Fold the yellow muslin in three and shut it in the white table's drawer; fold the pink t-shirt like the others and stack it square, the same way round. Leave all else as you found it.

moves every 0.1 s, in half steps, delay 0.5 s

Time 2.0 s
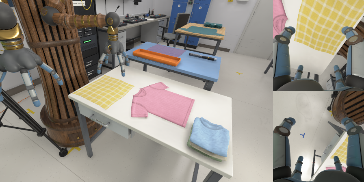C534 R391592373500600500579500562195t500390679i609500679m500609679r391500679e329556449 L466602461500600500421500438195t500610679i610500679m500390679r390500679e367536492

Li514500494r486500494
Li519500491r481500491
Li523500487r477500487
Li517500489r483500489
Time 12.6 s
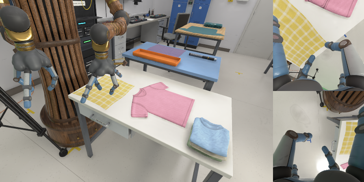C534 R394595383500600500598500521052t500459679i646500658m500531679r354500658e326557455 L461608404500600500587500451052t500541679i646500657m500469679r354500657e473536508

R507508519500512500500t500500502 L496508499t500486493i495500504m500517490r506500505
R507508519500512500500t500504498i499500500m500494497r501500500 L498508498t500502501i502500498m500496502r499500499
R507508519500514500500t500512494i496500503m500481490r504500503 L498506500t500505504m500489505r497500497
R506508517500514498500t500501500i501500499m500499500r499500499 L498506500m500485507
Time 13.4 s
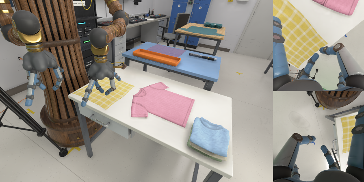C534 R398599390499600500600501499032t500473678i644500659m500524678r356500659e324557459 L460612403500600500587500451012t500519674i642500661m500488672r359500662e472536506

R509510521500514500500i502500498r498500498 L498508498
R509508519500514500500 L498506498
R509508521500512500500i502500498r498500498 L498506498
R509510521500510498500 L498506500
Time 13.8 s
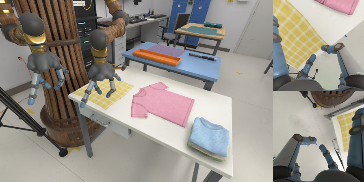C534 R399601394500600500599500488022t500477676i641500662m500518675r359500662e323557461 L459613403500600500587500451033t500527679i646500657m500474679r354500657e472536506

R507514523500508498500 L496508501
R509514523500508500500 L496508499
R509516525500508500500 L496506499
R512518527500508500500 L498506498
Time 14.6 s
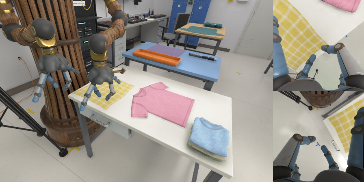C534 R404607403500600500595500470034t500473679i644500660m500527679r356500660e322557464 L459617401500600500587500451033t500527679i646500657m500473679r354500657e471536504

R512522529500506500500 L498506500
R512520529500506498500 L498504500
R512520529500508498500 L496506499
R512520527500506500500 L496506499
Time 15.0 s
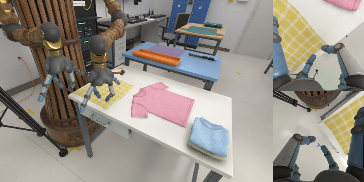C534 R406611409500600500593500463034t500473679i644500660m500527679r356500660e321557466 L458619401500600500587500451033t500527679i646500657m500473679r354500657e470536503

R511518523500506500500 L498504500
R509516521500506500500 L498504500
R507514519500504498500 L498504498
R506512517500504498500 L498502498
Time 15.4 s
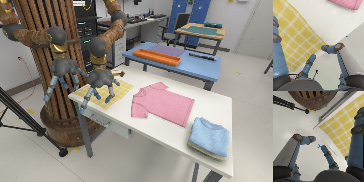C534 R409616415500600500591500458034t500473679i644500660m500527679r356500660e320557468 L458621400500600500587500451033t500527679i646500657m500473679r354500657e470536503

R506510515 L498502500
R506508511502502500500
R503504508
R501502504
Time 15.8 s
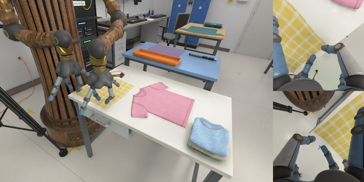C534 R412620421499600500589501453034t500473679i644500660m500527679r356500660e320557468 L458623400500600500587500451033t500527679i646500657m500473679r354500657e469536502

hold
hold
R498498502
L498500500
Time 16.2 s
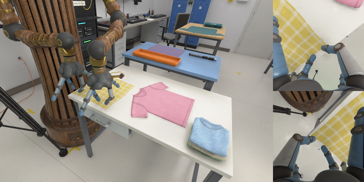C534 R414623424500600500587500451034t500473679i644500660m500527679r356500660e320557468 L457623400500600500587500451033t500527679i646500657m500473679r354500657e469536502

hold
hold
hold
R498498500
hold
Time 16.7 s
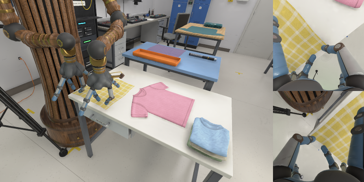C534 R414623424500600500587500451034t500473679i644500660m500527679r356500660e320557469 L458623400500600500587500451033t500527679i646500657m500473679r354500657e469536502

hold
R498500502 L498500500
R498502502 L498504500
R498506502 L498506502
R498510502 L498508502
R500510502 L498508502
R500510502 L500508502
R498510500 L500508502
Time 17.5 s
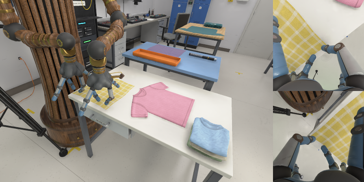C534 R414623424500600500587500451034t500473679i644500660m500527679r356500660e320557469 L457624399500600500587500451033t500527679i646500657m500473679r354500657e469536502

R498508500 L498508502
R498508502 L498508502
R500508502 L498508502
R500508502 L500506502
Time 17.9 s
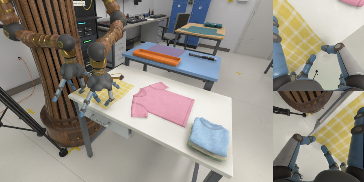C534 R414625425500600500587500451034t500473679i644500660m500527679r356500660e320557469 L457626400500600500587500451033t500527679i646500657m500473679r354500657e468537501

L500504500
L498500500
R498500500 Lt500501500
hold
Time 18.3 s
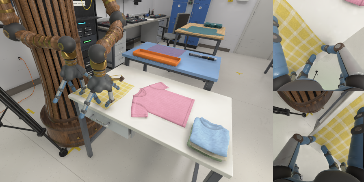C534 R414628425500600500587500451034t500473679i644500660m500527679r356500660e320557469 L457628400500600500587500451033t500527679i646500657m500473679r354500657e468537501

hold
Lt500501501
R498502502 L498502500
hold
R498502500 L498504502t500502501m500499501
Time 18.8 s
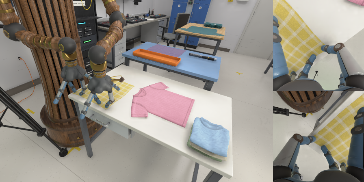C534 R414629425500600500587500451034t500473679i644500660m500527679r356500660e320557469 L458629400500600500587500451033t500526679i646500657m500473679r354500657e467537501

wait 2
R500502500t500502500i502500498m500498500r498500498 Lt500498501m500502501
R502502500t500504500m500496500 L496504503t500495500m500504500
R502502500m500496500 L494504503t500495500m500505500
R502502500t500504500m500496500 L495504505t500495500m500505500
R502502500t500504500m500496500 Lt500496500m499505500
R502502500m500496500 L496504503t500496500m500505500
Rt500503501m500496500 L496504503t500496500m500502500
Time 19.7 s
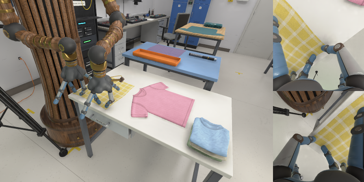C534 R414629425500600500587500451031t500475678i643500660m500526679r357500660e320557468 L457629400500600500587500451031t500525679i646500657m500475679r354500657e467537501

R500502500t500503501m500495500 L497504505t500496500m500499500
R502502500t500504500m500495500 L497502505t500496500
R502502500t500505500m500495500 L496502503t500496501
R502502500t500504500m500495500 L496502503t500496501
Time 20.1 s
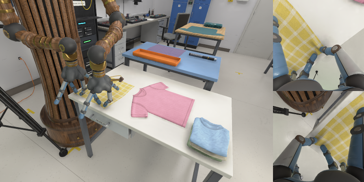C534 R415629424500600500587500451021t500481678i643500661m500522679r357500661e320557468 L457629400500600500587500451018t500518679i646500657m500480679r354500657e467537502

R500502500t500504500m500495500 L495502505t500496501
R500502500t500504500m500495500 L495502505t500496500
R500502498t500504500m500495500 L495502505t500495501
R500502500t500504500m500495500 Lt500495501
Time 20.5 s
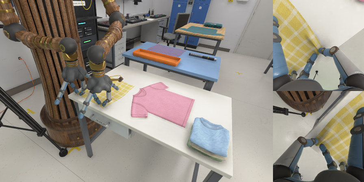C534 R416629424500600500587500451012t500485678i643500661m500517679r357500661e321557467 L456629401500600500587500451011t500512678i646500657m500481678r354500657e467538502

Rt500505500m500494501 Lt500492494i497500503m499514493r503500503
Rt500506497m500491495 Lt500484487i494500505m499528484r506500505
Rt500518489i499500500m500476484r501500500 L498502502t500478481i492500506m500536475r508500506
Rt500528481i496500503m500463471r504500503 Lt500478483i492500506m500533477r508500506
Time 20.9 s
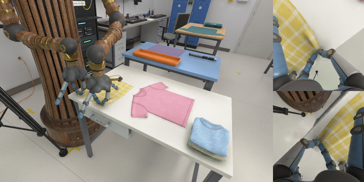C534 R417629423500600500587500451001t500491679i643500661m500511679r357500661e321557467 L455629401500600500587500451006t500505679i646500657m501480678r354500657e467538503

Rt500530479i493500505m500459468r507500505 Li492500506r508500506
Ri494500504r505500504 Li492500505r508500505
Ri497500502r503500502 Li492500505r508500505
Ri499500500r501500501 Li492500505r508500505
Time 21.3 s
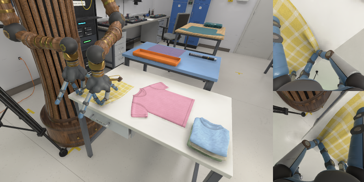C534 R417629423500600500587500451000t500491680i643500661m500510680r357500661e322557466 L455629401500600500587500451000t500501677i642500661m500484677r358500661e466538503

Rr502500501 Lt500503505i515500489m500499503r484500489
Rr503500502 Lt500502504m500500503
Li515500489m499502502
Ri505500497r503500502 Lm500505500
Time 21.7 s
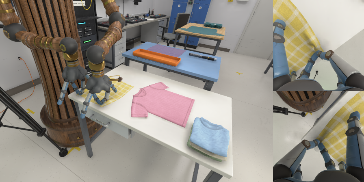C534 R417629423500600500587500451000t500492680i629500671m500509680r369500670e322557466 L455629401500600500587500451000t500499675i632500668m500487676r369500668e466538503

R498504502r502500501 Lm500506500
R498498502 L500500502m500506499
R501494504r501500500 L503494504m499507499e508496501
R503486506r502500501 L503488508m500509500
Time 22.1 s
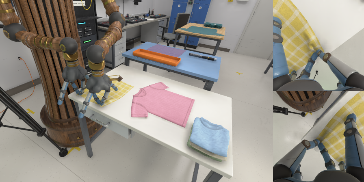C534 R417629423500600500587500451000t500492680i624500674m500509680r371500671e322557466 L455629401500600500587500451000t500501680i643500660m500485679r356500660e466538503

R503478510r504500502 L503480510m500510499
R504472514r504500502 L504474514t500493497i499500501m500514495
R504480512r504500502 L504478512t500480489i495500504m500525482r503500503
Rr504500502 Lt500469481i493500506m500538470r507500506
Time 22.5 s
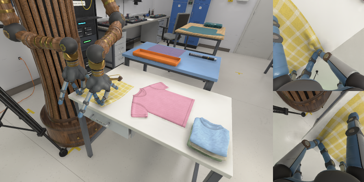C534 R417628423500600500587500451000t500492680i628500672m500509680r374500673e322557466 L455628402500600500587500451000t500504681i646500657m500488681r354500658e467538503

Lt500466478i492500506m500542466r508500507
Rr503500501 L498498500t500499499i492500506m500502498r506500505
R498498500 Lt500503498i497500502r500500499
Rr502500501 Lt500503497i503500498m499502497r496500496
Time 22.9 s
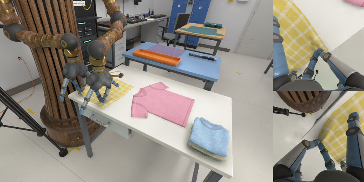C534 R418624426500600500587500451000t500492680i628500672m500509680r378500674e322557466 L456624404500600500587500451000t500507682i646500658m500492682r354500658e468538506

Rr502500501 Lt500502497i507500495
Lt500499498i507500495m500503497r495500496
Lt500496498i500500499m500506497r501500501
Lr506500505
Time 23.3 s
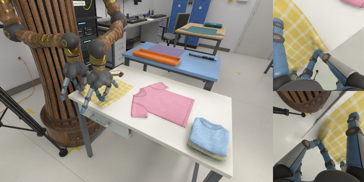C534 R418624426500600500587500451000t500492680i628500672m500509680r382500676e322557466 L456623404500600500587500451000t500505681i636500665m501490682r362500665e469538506

Lt500496498i497500502r507500506
Li501500499m500505497r507500505
Li503500498
Lr503500502
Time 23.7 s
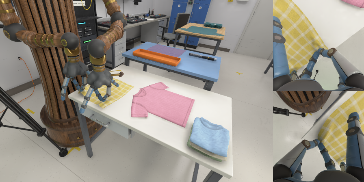C534 R418623426500600500587500451000t500492680i628500672m500509680r384500677e322557466 L456623404500600500587500451000t500509679i643500660m500492679r357500660e469538506

Lr502500501
Lt500497498i501500499r502500501
Lm500504497
hold
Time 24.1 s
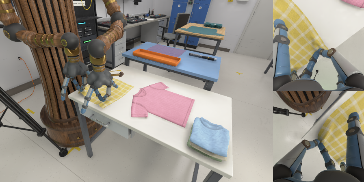C534 R418623426500600500587500451000t500492680i628500672m500509680r384500677e322557466 L456623404500600500587500451000t500508679i635500667m500492679r365500666e469538506

hold
hold
Lt500498498
hold
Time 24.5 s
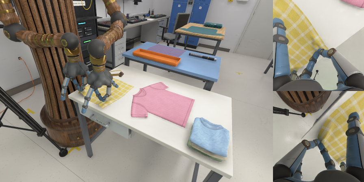C534 R418623426500600500587500451000t500492680i628500672m500509680r384500677e322557466 L456623404500600500587500451000t500508679i636500666m500492679r368500668e469538506

hold
hold
hold
hold
hold
Lm500503498
hold
hold
Lt500498499
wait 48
Lt500499499i505500496m500502499
Lt500507500m500494500r496500497
L494500503t500518501m500480501r490500493
L492500503t500525501i505500496m500474501r489500492
L492498503i505500496r491500493
L492498501i505500496r494500495
L490500501t500502500i505500496
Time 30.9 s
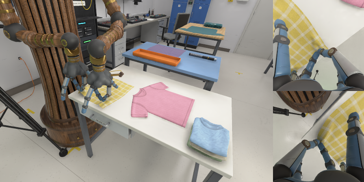C534 R418623426500600500587500451000t500492680i628500672m500509680r384500677e322557466 L456623404500600500587500451000t500509678i634500667m500492678r369500668e469538506

L492502503i505500496m500499500
L494502503t500499500i505500496
L494500501i505500495m500501500
L494500501
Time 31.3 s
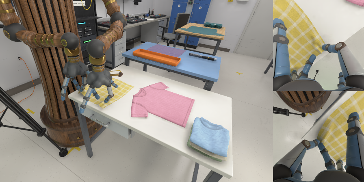C534 R418623426500600500587500451000t500492680i628500672m500509680r384500677e322557466 L455624404500600500587500451043t500532679i637500665m500470679r358500660e468538507

L496502501i504500496
L498502500t500499500i503500497m500501500
L498502498i503500497
L498504498
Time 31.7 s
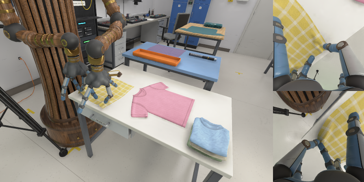C534 R418623426500600500587500451000t500492680i628500672m500509680r384500677e322557466 L454624404500600500587500451049t500534679i642500661m500466679r354500658e468539507

L498506500i503500497
L498508500i503500497
L498508500i503500497
L498508500i507500494
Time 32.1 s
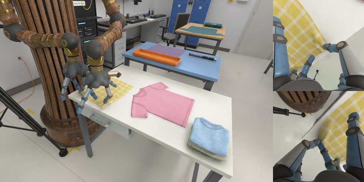C534 R418623426500600500587500451000t500492680i628500672m500509680r384500677e322557466 L453625404500600500587500451047t500533679i642500661m500466679r354500658e467539506

L498508502
L498508502i508500493
L500508500i503500497
L500506500
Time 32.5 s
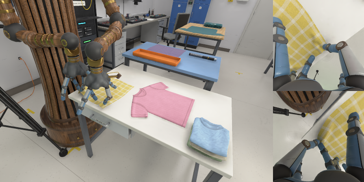C534 R418623426500600500587500451000t500492680i628500672m500509680r384500677e322557466 L453626404500600500587500451046t500533679i639500663m500467679r354500658e467539506

hold
hold
hold
hold
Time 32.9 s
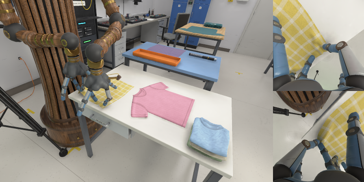C534 R418623426500600500587500451000t500492680i628500672m500509680r384500677e322557466 L453629404500600500587500451046t500533679i646500658m500467679r354500658e466539505

Lt500501501m499500501
hold
Lm499499501
Lt500502501
hold
hold
hold
Lm499498501
hold
Lt500503501
hold
Lm500497501
hold
hold
hold
Lm499497501
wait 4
